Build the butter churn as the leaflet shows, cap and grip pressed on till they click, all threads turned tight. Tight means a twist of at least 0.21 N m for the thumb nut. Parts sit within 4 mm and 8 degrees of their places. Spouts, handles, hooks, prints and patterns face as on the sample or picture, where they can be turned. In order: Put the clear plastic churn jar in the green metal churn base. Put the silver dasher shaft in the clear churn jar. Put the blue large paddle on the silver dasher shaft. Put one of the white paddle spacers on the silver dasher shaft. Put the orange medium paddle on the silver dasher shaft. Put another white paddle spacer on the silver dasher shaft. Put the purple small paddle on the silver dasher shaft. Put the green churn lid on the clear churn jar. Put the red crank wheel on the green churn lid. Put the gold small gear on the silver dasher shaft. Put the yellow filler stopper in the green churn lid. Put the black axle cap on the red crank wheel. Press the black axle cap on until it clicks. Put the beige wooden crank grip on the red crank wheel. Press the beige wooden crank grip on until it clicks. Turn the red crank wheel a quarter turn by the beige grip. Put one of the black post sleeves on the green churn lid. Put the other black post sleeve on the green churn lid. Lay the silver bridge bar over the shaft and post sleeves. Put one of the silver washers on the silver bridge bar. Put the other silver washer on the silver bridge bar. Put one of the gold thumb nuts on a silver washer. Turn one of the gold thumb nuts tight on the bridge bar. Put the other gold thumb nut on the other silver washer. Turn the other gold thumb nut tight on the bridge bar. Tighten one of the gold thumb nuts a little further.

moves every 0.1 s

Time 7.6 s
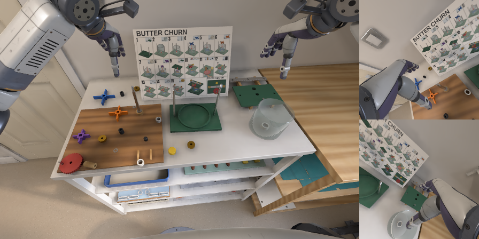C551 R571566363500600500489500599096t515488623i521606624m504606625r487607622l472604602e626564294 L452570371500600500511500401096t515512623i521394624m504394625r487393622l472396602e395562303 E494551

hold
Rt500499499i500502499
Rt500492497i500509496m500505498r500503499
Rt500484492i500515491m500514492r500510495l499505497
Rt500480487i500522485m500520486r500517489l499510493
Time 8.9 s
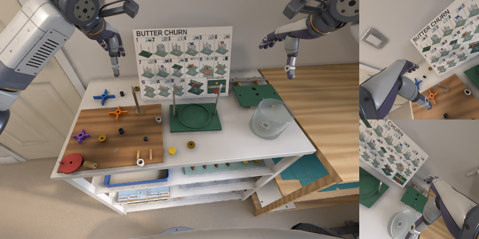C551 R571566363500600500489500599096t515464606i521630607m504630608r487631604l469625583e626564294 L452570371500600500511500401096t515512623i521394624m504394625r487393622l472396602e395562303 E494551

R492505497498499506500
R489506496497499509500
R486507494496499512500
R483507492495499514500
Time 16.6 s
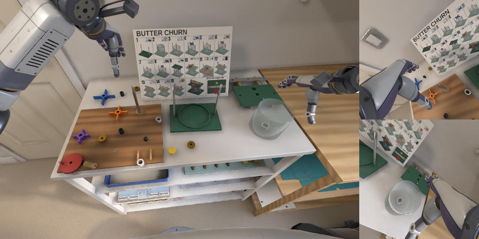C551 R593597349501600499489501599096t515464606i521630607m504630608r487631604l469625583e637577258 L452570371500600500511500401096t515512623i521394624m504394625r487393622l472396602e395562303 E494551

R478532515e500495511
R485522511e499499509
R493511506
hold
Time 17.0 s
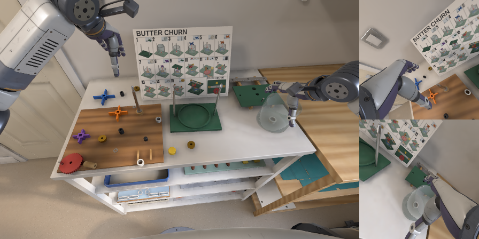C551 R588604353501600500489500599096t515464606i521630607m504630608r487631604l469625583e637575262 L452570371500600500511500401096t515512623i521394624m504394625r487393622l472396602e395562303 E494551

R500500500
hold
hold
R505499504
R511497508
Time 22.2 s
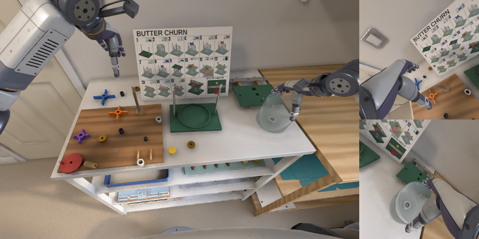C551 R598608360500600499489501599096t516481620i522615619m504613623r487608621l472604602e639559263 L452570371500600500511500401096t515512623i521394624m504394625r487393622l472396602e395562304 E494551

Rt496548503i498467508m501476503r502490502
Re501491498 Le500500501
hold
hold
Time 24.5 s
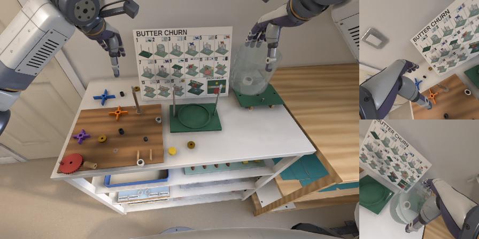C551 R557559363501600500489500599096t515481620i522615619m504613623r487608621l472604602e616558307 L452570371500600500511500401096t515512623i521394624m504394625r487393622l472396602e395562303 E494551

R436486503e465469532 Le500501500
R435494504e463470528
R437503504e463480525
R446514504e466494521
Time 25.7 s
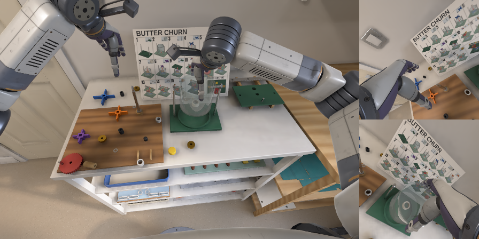C551 R516591365500600500489500599096t516481620i522614619m504613623r488607621l472604602e597563320 L452570371500600500511500401096t515512623i521394624m504394625r487393622l472396602e395562303 E494551

R500529499e503512496
R500514500
hold
hold
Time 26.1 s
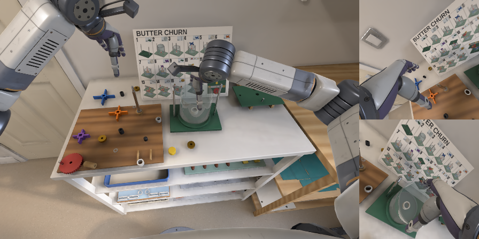C551 R516599365500600500489500599096t516481620i522614619m504613623r488607621l472604602e598567319 L452570371500600500511500401096t515512623i521394624m504394625r487393622l472396602e395562303 E494551

R500499500
hold
R500499500500498500500
R500499499500494500500
R501499499500489500500
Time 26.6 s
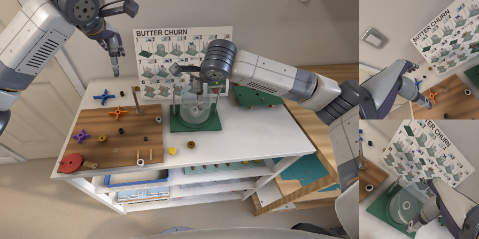C551 R516599365500600500484500599096t516481620i522614619m504613623r488607621l472604602e599567319 L452570371500600500511500401096t515512623i521394624m504394625r487393622l472396602e396562303 E494551

R501499499500484500500
R502499500500484501500
R501499500500487501500
R501499500500492500500
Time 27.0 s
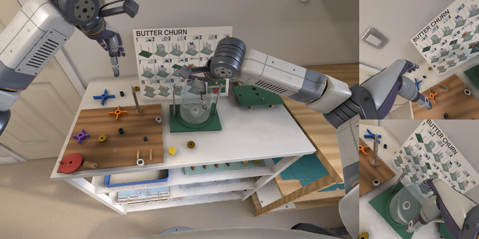C551 R516599365500600500465500594096t516481620i522614619m504613623r488607622l472604602e603567316 L452570371500600500511500401096t515512623i521394624m504394625r487393622l472396602e395562303 E494551

R500499500500496500500
hold
hold
hold
R500505499
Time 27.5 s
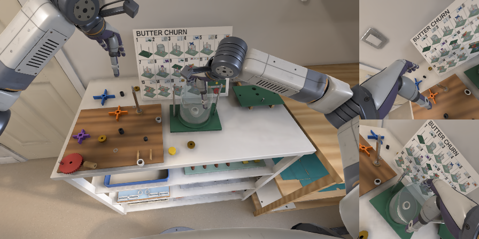C551 R517599365500600500463500593096t516481620i522614619m504613623r488607621l472604602e603567316 L452570371500600500511500401096t515512623i521394624m504394625r487393622l472396602e395562303 E494551

R500509499
R500511499
R500508500
R500507499
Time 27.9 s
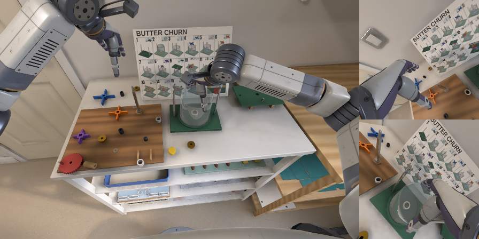C551 R517603365500600500463500593096t516481620i522614619m504613623r488607621l472604602e604569315 L452570371500600500511500401096t515512623i521394624m504394625r487393622l472396602e395562303 E494551

R500505500
R500503500
hold
hold
Rt500533506i497474507m501481503r502490502
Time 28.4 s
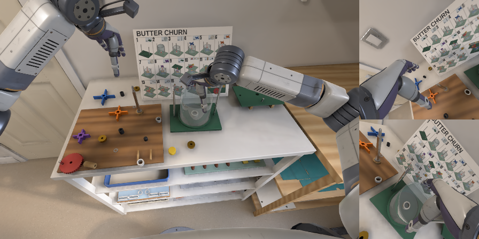C551 R517604365500600500463500593096t516480620i522614619m504613623r488607621l472604602e604569315 L452570371500600500511500401096t515512623i521394624m504394625r487393622l472396602e396562304 E494551

Rt499511503i499491503m501494501r501497501
Rt500499499i500501499m500501499r500501499l500501499
Rt499497498i500503498m500503498r500504498l500503498
Rt499495497i500504497m500505497r500505497l500506496
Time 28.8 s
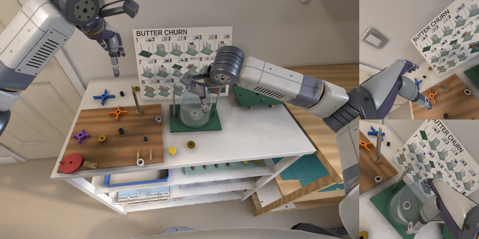C551 R517604365500600500463500593096t516478618i522617617m504615622r488610620l472606601e604570315 L452570371500600500511500401096t515512623i521394624m504394625r487393622l472396602e395562304 E494551

Rt499489492i499514488m500514488r500519487l499515488
Rt500489490m500512489r500515489
Rt497493494i499506495m500507493
Rt499499498i500498502m500501499l500504496
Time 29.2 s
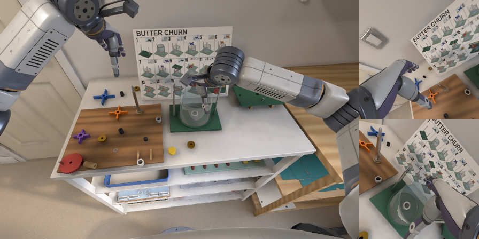C551 R517604365500600500463500593096t515466610i521629608m504627611r488626609l471620589e604570315 L452570371500600500511500401096t515512623i521394624m504394625r487393622l472396602e395562304 E494551

Ri500496504m500499501
hold
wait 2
Li499500500m500507500r500502500
Li497500500m500533494r500520501l501508504
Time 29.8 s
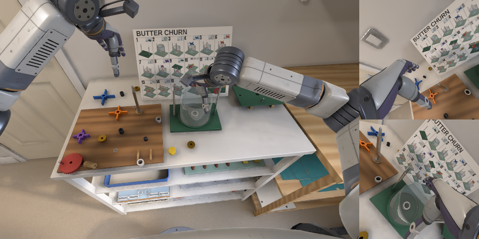C551 R517604365500600500463500593096t515467610i521626611m504626612r488626609l470622588e604570315 L452570371500600500511500401096t515512623i521394624m504395625r487394622l472396602e396562304 E494551

Li495500500m501556473r501552487l503537506
Li495500500m502551457r502563458l507561486
Lm501528460r502543447l506554460
Lr502515460l505528455
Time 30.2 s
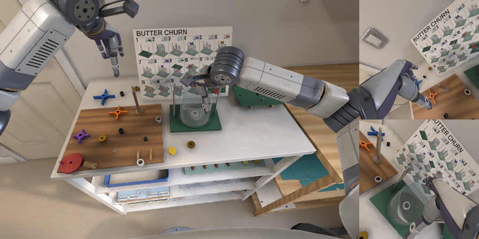C551 R517604365500600500463500593096t515467610i521626611m504626612r488626609l470622588e604570315 L452570371500600500511500401072t515512623i516395624m505455586r489459584l478457590e395562304 E494551

Lm501502492r501501486l501504473
Lm501501495r500500498l500500491
Lr500500498
Lm500500497l500500498
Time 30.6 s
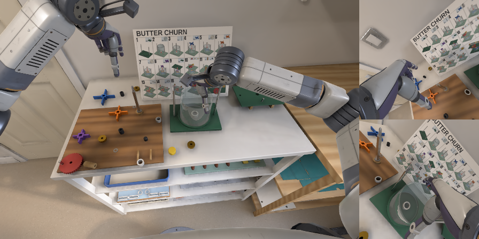C551 R517604365500600500463500593096t515467610i521626611m504626612r488626609l470622588e604570315 L452570371500600500511500401072t515512623i515395624m506456576r490460569l479462563e396562304 E494551

hold
Lr500500498l500500498
R500499500 L500501500t500496501i500508501l500500498
R503494501 L502507500t500488502i500517502
R508487502500501500500 L504516500t500489501i500516501
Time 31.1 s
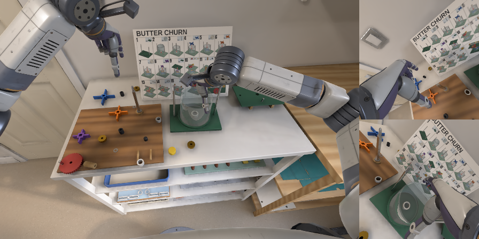C551 R517604365500600500463500593096t515467610i521626611m504626612r488626609l470622588e604569315 L452570371500600500511500401063t515508624i515403625m506456574r490460566l478461560e395562303 E494551

R520480506500502500500 L508529500t500487500i500513500
R533475510500503500500e520484488 L510538500t500490500i500512500
R545473514500503500500e525482483 L510536500t500489500i500513500
R551472516500504500500e528483479 L508528500t500488500i500512500
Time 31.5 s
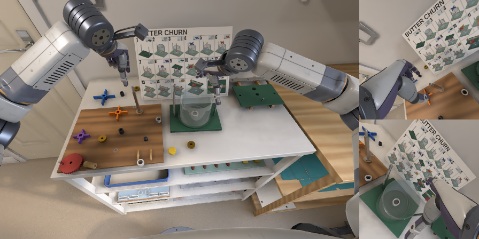C551 R528595369500600500466500594096t515467610i521626611m504626612r488626609l470622588e611564311 L455583371500600500511500401040t515493625i515421625m506456574r490460566l478461560e396569302 E494551

R554473517500504500500 L505515500t500489500i500511500
R554474517500504500500 Lt500490500i500505500
R555475517500504500500 Lt500491500i500504500
R554477516500504500500 Lt500498499i500505499
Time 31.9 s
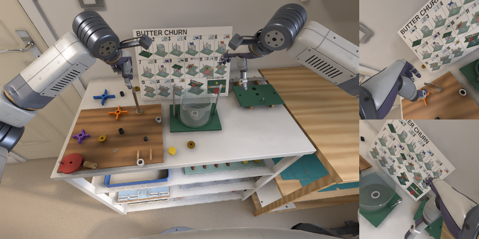C551 R549584375500600500471500596096t515467610i521626611m504626612r488626609l470622588e620559303 L456587371500600500511500401022t515480625i515430625m506456574r490460566l478461560e396571302 E494551

R553478516500504499500 Lt501483496i502521494m500500498r500499498l501499498
R548481515500504499500 Lt500497499i500503499m499500500r500499500l501500500
R538486512500503500500 Lt501480495i502516495m500500498r500500498l500500498
R526491508500502500500 Lt499505502i498488503m500500501r500500501l500500501
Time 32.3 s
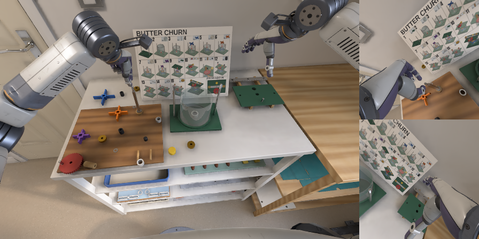C551 R569576381500600500476500597096t515467610i521626611m504626612r488626609l470622588e624557298 L456587371500600500511500401006t516470622i516442623m506456573r490460565l479461559e396571302 E494551

R513497504 Li499490503
R505499502
Lt500504501
hold
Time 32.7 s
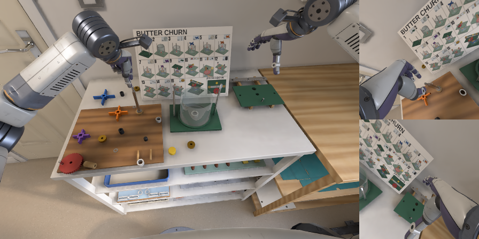C551 R572576382500600500477500597096t515467610i521626611m504626612r488626609l470622588e625556297 L456587371500600500511500401016t515475624i515432626m506456574r490460566l479461560e396571302 E494551

hold
L500509500
L499519500
L499529501
L499531501
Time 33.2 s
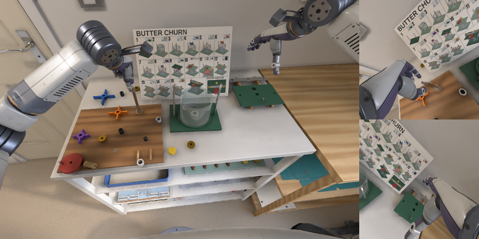C551 R572576382500600500477500597096t515467610i521626611m504626612r488626609l470622588e625556297 L456593371500600500511500401016t515475625i515432626m506456574r490460566l479461560e396575301 E494551

L500526500
L500517499
L500508500
L500503500
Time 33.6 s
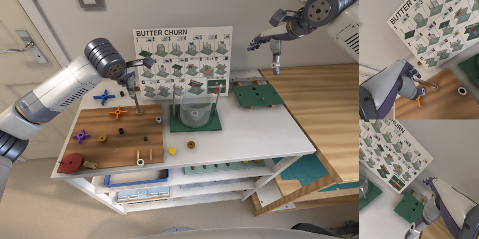C551 R572576382500600500477500597096t515467610i521626611m504626612r488626609l470622588e625556297 L456601371500600500511500401016t515475625i515432626m506456574r490460566l479461560e395578299 E494551

hold
Lt500494500i500506500
hold
Lt500494500i500506500
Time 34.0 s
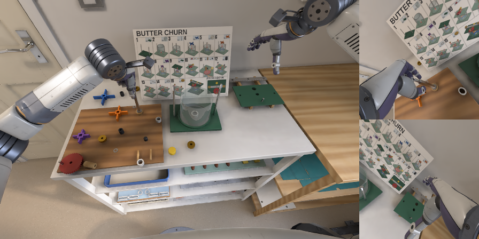C551 R572576382500600500477500597096t515467610i521626611m504626612r488626609l470622588e625556297 L456601371500600500511500401010t515471625i515436626m506456574r490460566l479461560e395579299 E494551

Lt500495500i500507500
Lt500495500i501506500
Lt500495500i501507500
Lt500495500i501507500
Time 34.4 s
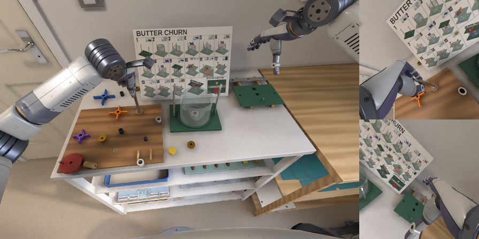C551 R572576382500600500477500597096t515467610i521626611m504626612r488626609l470622588e625556297 L456601371500600500511500401002t515466625i516442626m506456574r490460566l479461560e395579299 E494551

Lt500499499i500503499
Lt501494498i501506497m500500499r500500499l500500499
L500500500t501490496i501510496m500500497r500500497l500500497
Lt501488496i502510496l501500497
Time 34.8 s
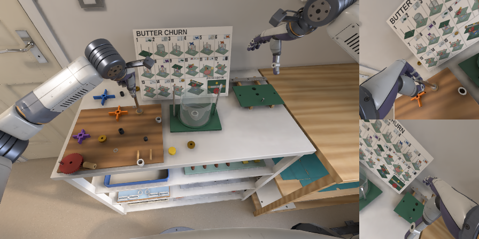C551 R572576382500600500477500597096t515467610i521626611m504626612r488626609l470622588e625556297 L456601371500600500511500401000t515466624i516444626m506456574r490460565l479461559e395579299 E494551

Lt501489497m500500497r500500497
Lt501490497m500500497r500500497l501499498
Lm500500497l500500498
Lm500500497r500500497l500500498
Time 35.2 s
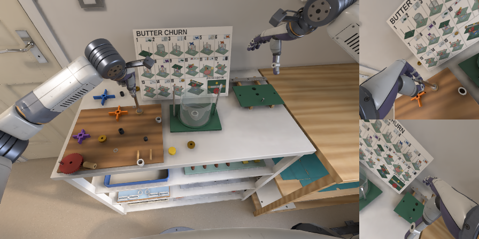C551 R572576382500600500477500597096t515467610i521626611m504626612r488626609l470622588e625556297 L456601371500600500511500401000t515465624i517444625m506456569r490460561l479460556e395579299 E494551

Lm500500497r500500497l500500498
hold
Lm500500497r500499497l500499498
hold
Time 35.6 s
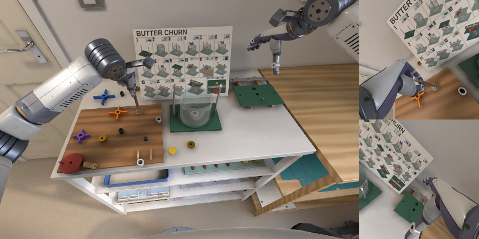C551 R572576382500600500477500597096t515467610i521626611m504626612r488626609l470622588e625556297 L456601371500600500511500401000t515465624i517444625m506456566r490460559l479460554e395579299 E494551

L500496500
L500491500m500499498r499499499l500499498e499492502
L503483502
L507476505
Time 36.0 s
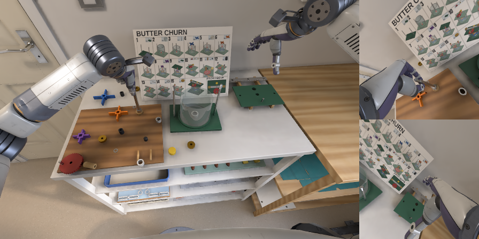C551 R572576382500600500477500597096t515467610i521626611m504626612r488626609l470622588e625556297 L456598371500600500511500401000t515465624i517444625m506455563r490458556l478459551e395576300 E494551

L518471510r500498499
L530467517500501500500
L542465520
L549464520500501500500
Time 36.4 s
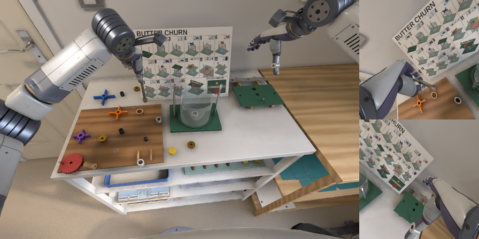C551 R572576382500600500477500597096t515467610i521626611m504626612r488626609l470622588e625556297 L467586377500600500510500400000t515465624i517444625m506455563r490457556l478458551e406570308 E494551

L553465514500501500500
L555467507500502500500e545467520
L557468499501502500500e540461515
L557470491e539465511
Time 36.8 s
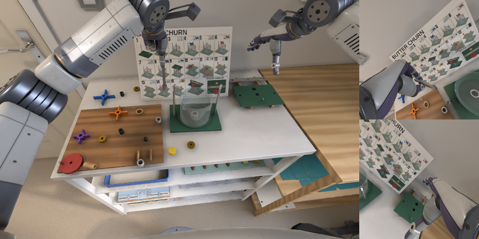C551 R572576382500600500477500597096t515467610i521626611m504626612r488626609l470622588e625556297 L485574381500600499508499400000t515465624i517444625m506455563r490457556l478458551e424557317 E494551

L556476482501501500500e537468507
L555483474500502500500e531469503
Re501497499 L547494471e524474501
L537506472e520491501
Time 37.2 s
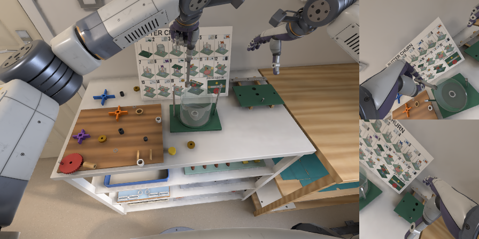C551 R572576382500600500477500597096t515467610i521626611m504626612r488626609l470622588e625556297 L509566372500600500506500400000t515465624i517444625m506455563r490457556l478458551e437545319 E494551

L523519480e510506501
L511531490
L504542497t502490497
L500550500
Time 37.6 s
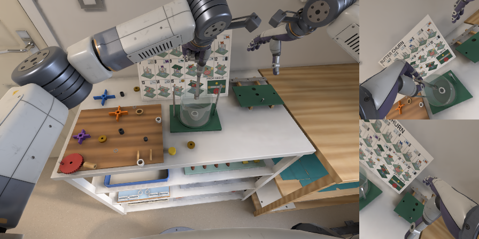C551 R572576382500600500477500597096t515467610i521626611m504626612r488626609l470622588e625556297 L516577367500600500506500400000t515465624i517444625m506455563r490457556l478458551e440550319 E494551

L500548499
L500537499
L500522500
hold
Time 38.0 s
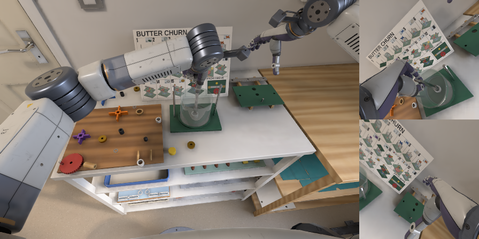C551 R572576382500600500477500597096t515467610i521626611m504626612r488626609l470622588e625556297 L516591366500600500506500400000t515465624i517444625m506455563r490457556l478458551e438559319 E494551

hold
L500499500
hold
L500500499500501500500
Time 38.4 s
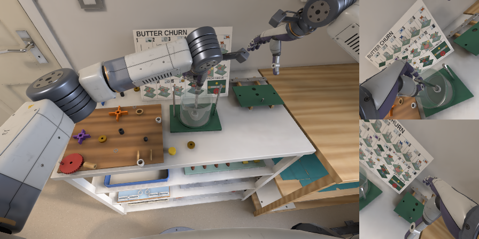C551 R572576382500600500477500597096t515467610i521626611m504626612r488626609l470622588e625556297 L516593366500600500506500400000t515465624i517444625m506455563r490457556l478458551e438560319 E494551

L501502498500502500500
L501504497500503500500
L501505497500504500500e496499500
L501505498500504499500
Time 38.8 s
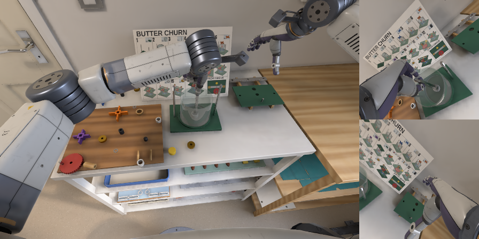C551 R572576382500600500477500597096t515467610i521626611m504626612r488626609l470622588e625556297 L516594366500600500503500400000t515465624i517444625m506455563r490457556l478458551e437560319 E494551

L501505499
L501506499
L500505499
hold
